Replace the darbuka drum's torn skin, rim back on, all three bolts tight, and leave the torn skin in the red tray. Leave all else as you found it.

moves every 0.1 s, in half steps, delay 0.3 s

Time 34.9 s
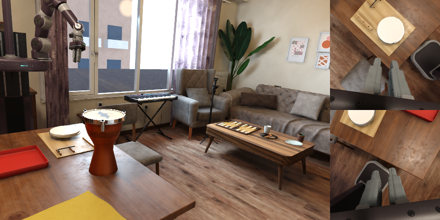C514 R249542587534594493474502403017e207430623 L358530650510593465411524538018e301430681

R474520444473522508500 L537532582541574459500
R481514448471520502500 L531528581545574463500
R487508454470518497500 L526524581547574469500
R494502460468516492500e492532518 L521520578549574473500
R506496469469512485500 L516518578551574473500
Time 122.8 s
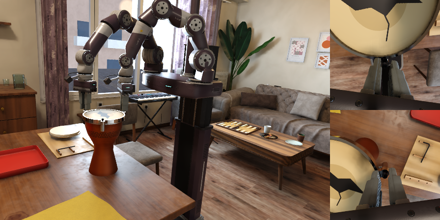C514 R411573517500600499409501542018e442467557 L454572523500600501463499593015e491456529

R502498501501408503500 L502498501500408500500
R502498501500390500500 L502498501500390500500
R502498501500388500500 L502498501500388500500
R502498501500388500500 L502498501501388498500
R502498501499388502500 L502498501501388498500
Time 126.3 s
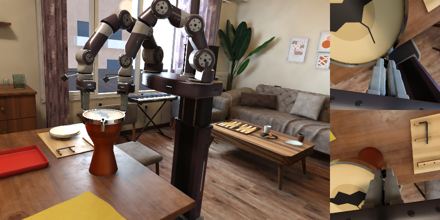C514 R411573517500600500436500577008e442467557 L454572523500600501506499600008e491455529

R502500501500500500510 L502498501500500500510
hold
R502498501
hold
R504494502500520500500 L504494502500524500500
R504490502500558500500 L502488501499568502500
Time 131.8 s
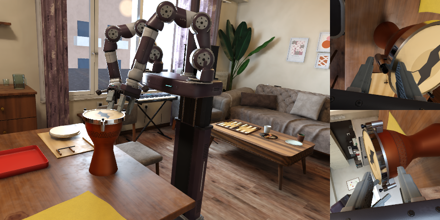C514 R434573543504537407499593537046e425482595 L453575522475594478429467438042e497458536

L503500499500500500474
hold
hold
hold
L503496499
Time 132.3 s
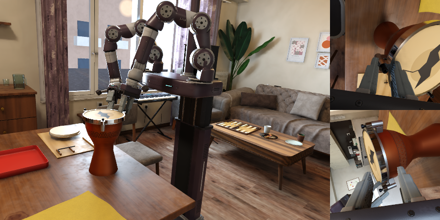C514 R434573543504537407499593537046e425482595 L453575522475594479429467438026e497457536

L503492499
L502486501
L502476501
L502466501
L500458500
L501462498
L503474499
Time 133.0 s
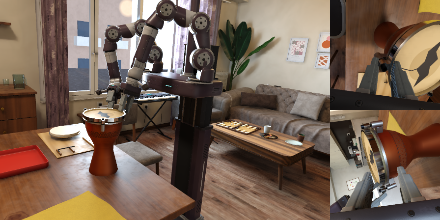C514 R434573543504537407499593537046e425482595 L453572522475595479429468438026e498454536

L503486499
hold
hold
L496498482500506496517
L488496459501512489500
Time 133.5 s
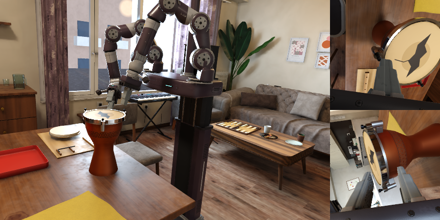C514 R434573543504537407499593537046e425482595 L453565522475594479429467438000e499448536

L480498437502518483500
L476500420502522480500
L471500411503526481500
L471496408508530482500
L472496407512536482500
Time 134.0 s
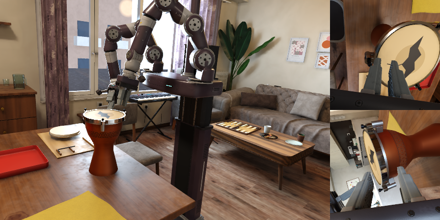C514 R434573543504537407499593537046e425482595 L450565512483597482420476445017e490447527

L472496407513538484500
L474498415513534489500
L479498434511528492500
L488498459506518497500
L495498484501508498500
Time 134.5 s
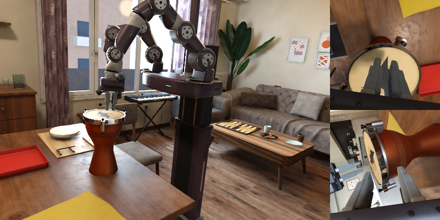C514 R434573543504537407498593537046e425482596 L443564488497600496405496470017e486456509

L501498498
hold
hold
L503508499
L503516499
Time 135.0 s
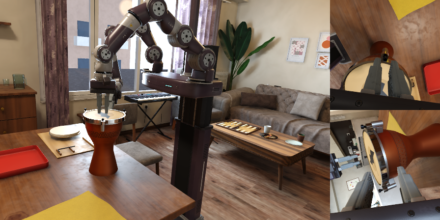C514 R434573543504537407498593537046e425482596 L440564481500600500402500480017e485460506

L503526499
L502530501499502502500
L502524501
L502512501
hold
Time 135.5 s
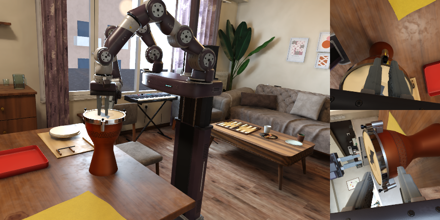C514 R434573543504537407499593537046e425482596 L440569481500600500402500480017e483463505

hold
L504498500500500500483
hold
hold
hold
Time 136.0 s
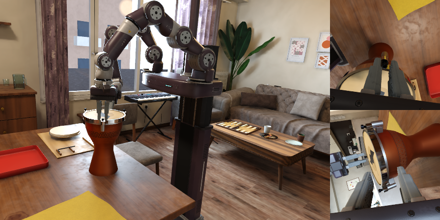C514 R434573543504537407499593537046e425482596 L440571481500600500402500481016e483464504

L503498499500506500500
L503498499500538500500
L503498499499574502500
L502498501499590502500
L502498501499592502500
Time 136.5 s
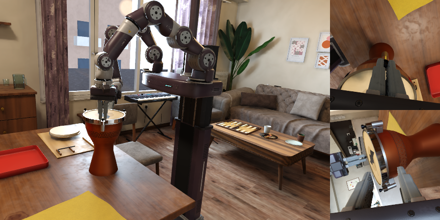C514 R434573543504537407499593537046e425482596 L440572481500600500400500492008e483464504

L502498501499594502500
L502498501500588500500
L502498501500556500500
L502498501502512501500
L502498501502456501500
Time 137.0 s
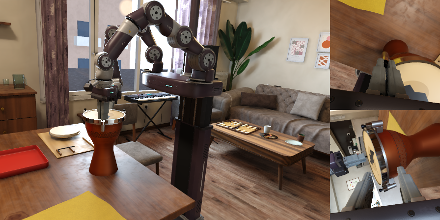C514 R434573542504537407498593537046e425482596 L440572481500600500428500569008e483464504

L502498501500412500500
L502498501500390500500
L502498501500388500500
L502498501500388500500
L503498499501388498500
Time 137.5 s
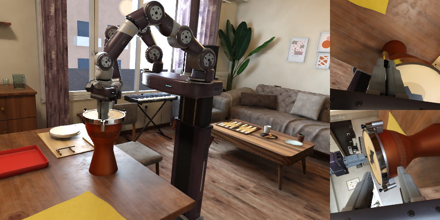C514 R434573543504537407499593537046e425482596 L440572481500600500405500530008e483464504

L503498499501386498500
L502500501501386498500
L502498501500386500500
L504498500500388500500
L504498500501386498500
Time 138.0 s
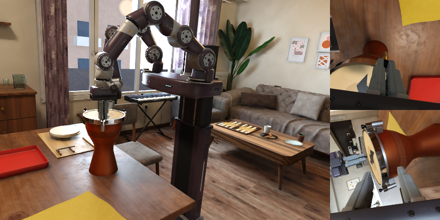C514 R434573543504537407499593537046e425482596 L440571481500600500426500433008e483464505

L502498501501386498500
L502498501500388500500
L502498501500386500500
L504498500502386501500
L504498500502388501500
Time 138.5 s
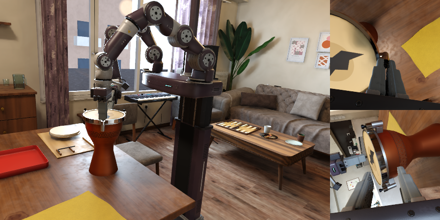C514 R434573543504537407499593537046e425482596 L440571481501600499520499402008e483464505

L502498501500386500500
L502498501501388498500
L502498501501388498500
L504498502500386500500
L504498502500386500500
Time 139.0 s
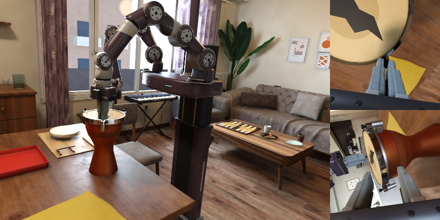C514 R434573543504537407499593537046e425482596 L440571481501600500595499468008e483464505

L502498501502388501500
L502498501502386501500
L502498501500386500500
L502498501500388500500
L502498501500388500500
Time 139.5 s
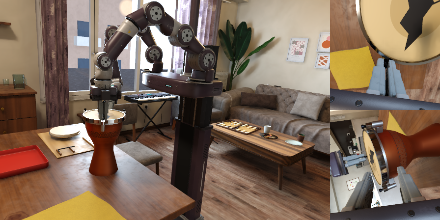C514 R434573542504537407498593537046e425482596 L440571481500600501575499566008e483465504

L502498501501386498500
L502498501501394498500
L502498501500432500500
hold
hold
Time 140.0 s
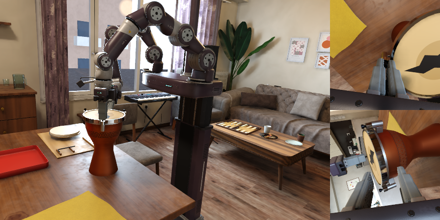C514 R434573543504537407499593537046e425482596 L440571481500600501482499598008e483465504

L502498501500500500500
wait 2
R497496501503504504500 L502498501500500500510
R488492500505508507471
R479486497509514512500
R471482498514518517500
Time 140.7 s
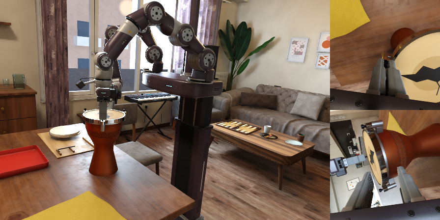C514 R434573543504538407498593538046e425482595 L440571481500600501472500596013e483465505

R462476499517524523500
R454472500519528527500
R453470499521530528500
R451470498522532526500
R451470498521532528500
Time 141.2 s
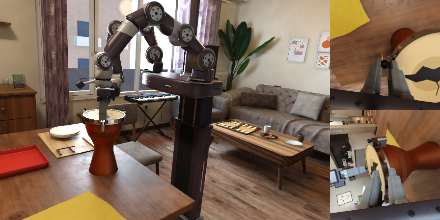C514 R425569542483547414492587549017e433471591 L440571481500600501472500596018e483465504

R452470501521530528500
R457472499521528521500
R464476494520524513500 L502498501499504502500
R475484486519520499500 L502490501499524502500
R487494479516516484500 L502480501500546500500
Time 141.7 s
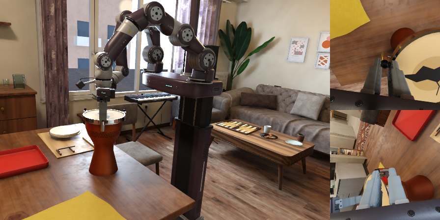C514 R412562542449554433488573568017e447461584 L440571481500600501472500596018e483465504

R498502471514514471500 L505476503500556500500
R505508466513512464500 L511476506500556500500
R509508464515512460500 L525476516500558500500
R510508465516512459500 L542478532500558500500
R509508466518514460500 L554484551500558500500
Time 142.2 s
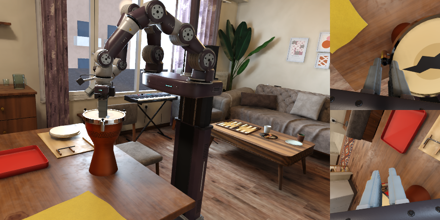C514 R407560537447569451507561579017e452453579 L441568481500600500505500600018e485461506

R509506471519514462500e482496467 L558492560500554500500e515478518
R508502477515512472500 L543498554500542500500
R506502481511508481500 L525498541500528500500
R507504483508506486500 L517498535501522498500
R506504489509508489500 L518498533501522498500
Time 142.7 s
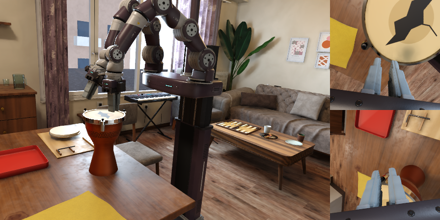C514 R409563528471590468535541584017e450451572 L452564492500600500553500585018e491452512

R507504492510508490500 L519498536500522500500
R507504483514510483500 L515498552502532501500
R510504474521514475500 L510498577503546499500
R509504471523518474500 L503500586500554500500
R507504474522516478500 L495500584500558500500
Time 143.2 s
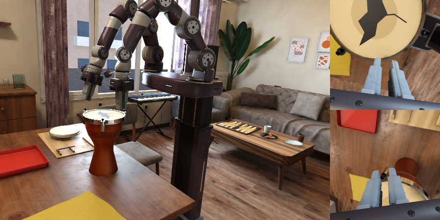C514 R410564524481596479546528584017e448453567 L456564501500600500571500571018e492449518

R505502482516512484500 L490498568500558500500
R506500489513508489500 L492498548501558498500
R505500496 L496498528503542499500
R504500497501502498500
L501498503
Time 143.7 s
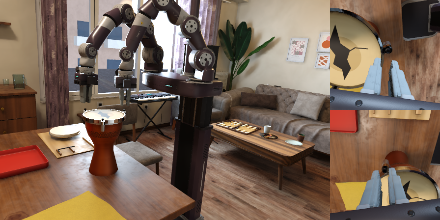C514 R411565518498600498560502580017e444461559 L455564521500600499596500527018e491448529

hold
hold
R502504501 L502504501
R502512501 L503514499499500502500
R500522500 L503524499
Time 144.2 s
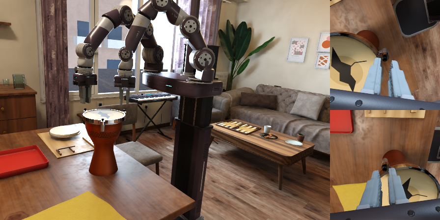C514 R411566517500600500561500579017e443461558 L454564523501600500599499514018e491448529

R500530500 L503532499
R502526501 L501526498
R502514501 L503516499
R502506501 L504506502
hold
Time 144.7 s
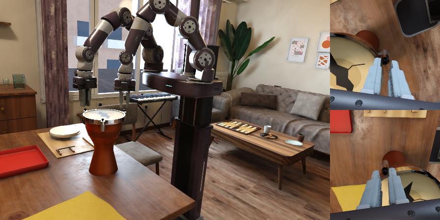C514 R411571517500600500561500579017e442465556 L454570523500600500599500514018e487452529

hold
R502498501500500500483 L502498501500498500482
hold
L502500501500500500500
hold
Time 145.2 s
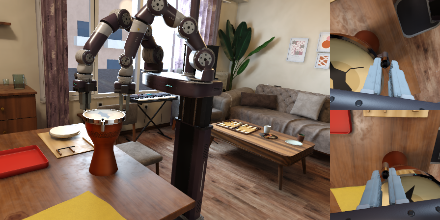C514 R411573517500600500561500579017e442466556 L454572523500600500599500514015e486452529

hold
R502498501500528500500 L502500501500528500500
R502498501500566500500 L502500501499566502500
R502498501500588500500 L502500501499588502500
R502498501500592500500 L502500501500594500500
R500498500498594499500 L503500499500594500500
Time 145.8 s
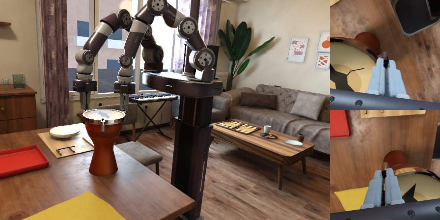C514 R411573517500600500578500563009e442466556 L454572523500600500600500492009e486452529

R500498500498594499500 L503500499500594500500
R500498500500568500500 L503500499500568500500
hold
R500498500499474502500 L503498499500474500500
R498498499499426502500 L503498499500424500500
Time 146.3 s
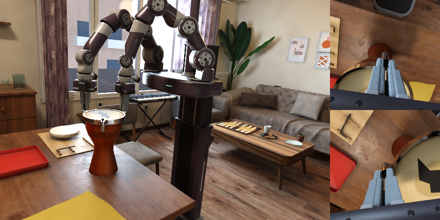C514 R411573517501600500599499489009e442466556 L454572523500600500564500423009e487453528

R500496500501398503500 L502498501500398500500
R500496500501390503500 L502498501501392498500
R500496500499390502500 L502498501500392500500
R500496500499390502500 L502498501500392500500
R502496501499392502500 L502498501500392500500
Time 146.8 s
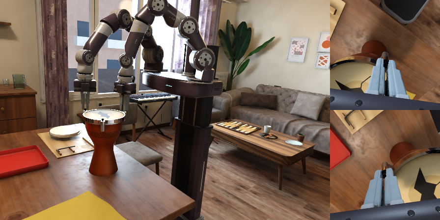C514 R411573517500600500587500549008e442466556 L454572523500600500597500476009e487453529

R502496501499392502500 L502498501500390500500
R501498503499390502500 L502498501500390500500
R501500503499392502500 L502498501500392500500
R502500501502404501500 L503498499500404500500
R502500501500444500500 L502498501500444500500
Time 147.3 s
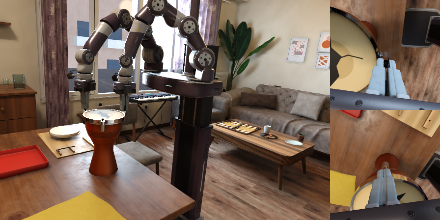C514 R411572517500600500504500600000e442466556 L454571523500600500572500569009e487453529

hold
hold
hold
R502498501500500500517 L502498501500500500500
hold
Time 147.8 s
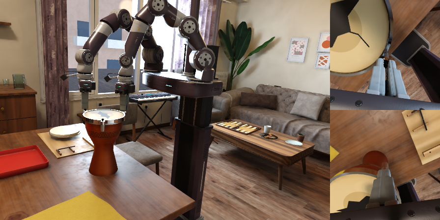C514 R411572517500600500461501592000e442466557 L454571523500600500536500593009e487453529

hold
hold
R502498501500524500500 L502498501500482500500
R504498502500568500500 L502498501500450500500
R504498502500600500500 L502500501500444500500
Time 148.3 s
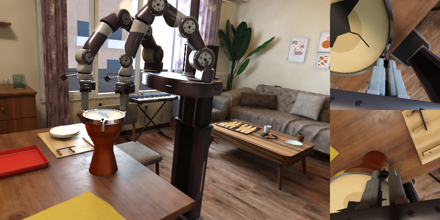C514 R411572517501600500461501592017e442466557 L454571523500600500536500593009e487453529

R504498500501610498500 L502500501500470500500
R503498499499612497500
R502498501500610500500
R502498501500588500500 L502498501
R502498501500544500500
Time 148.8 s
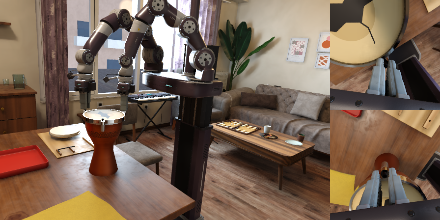C514 R411572517501600499542500591017e442466557 L454572523500600500506500600009e487453529

R502498501
hold
hold
R502502501
R503506499500498500500
hold
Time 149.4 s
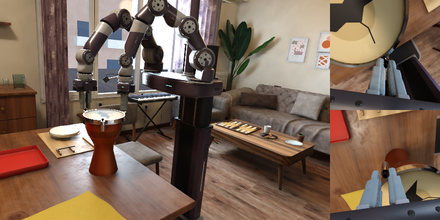C514 R411572517500600499574500567017e442466557 L454571523500600500506500600009e487453529

hold
hold
R502498501500500500483
hold
hold
hold
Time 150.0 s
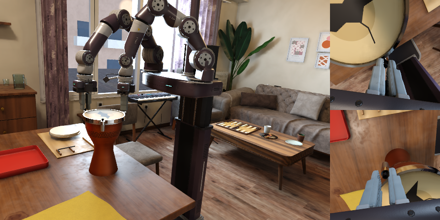C514 R411573517500600500574500567017e442466556 L454571523500600500506500600009e487453529

R502498501500524500500
R502498501500568500500
R502498501501598498500
R502498501501608498500
R502498501500586500500
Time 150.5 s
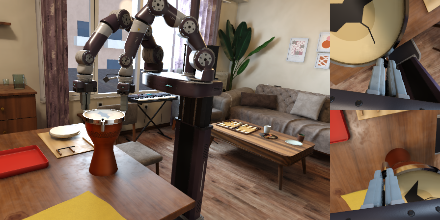C514 R411573517500600500582500557009e442466556 L454571523500600500506500600009e487453529

R502498501500544500500
R502498501500488500500
R502498501500436500500
R502498501499404502500
R502498501499394502500
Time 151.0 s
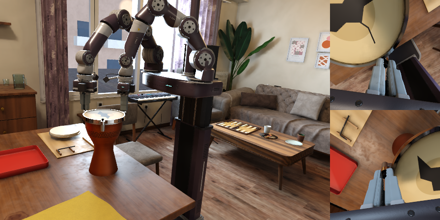C514 R411573517500600500600500494009e442466556 L454571523500600500506500600009e487453529

R502498501499394502500
R502498501502394501500
R502498501502394501500
R502498501500394500500
R502498501499394502500
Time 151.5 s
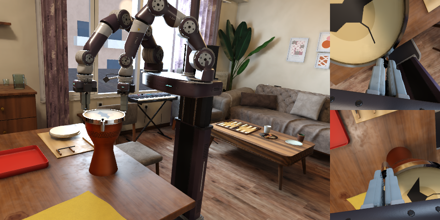C514 R411573517501600500568500573009e442467556 L454571523500600500506500600009e487453529

R502498501499392502500
R502498501499392502500
R502498501500394500500
R502498501500416500500
R502498501500458500500
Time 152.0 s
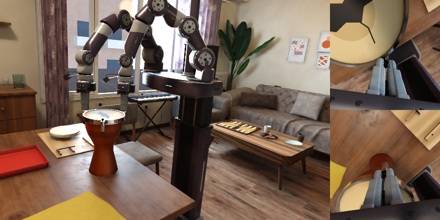C514 R411573517500600500477500597009e442467556 L454571523500600500506500600009e487453529

hold
hold
R502498501500500500510 L502498501499500502510
R502498501500500500508 L502498501499500502508
L502498501500500500500
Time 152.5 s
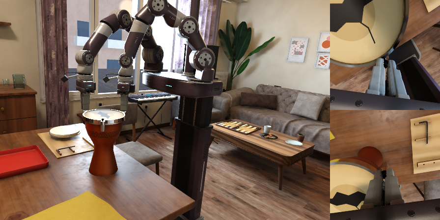C514 R411573517500600501435500576009e442467556 L454571523500600500506500600009e487453529

hold
R504498502499506502500 L502498501500506500500
R504492502500538500500 L502492501500544500500
R502484501500574500500 L504484502500586500500
R502476501500592500500 L502480501499608502500
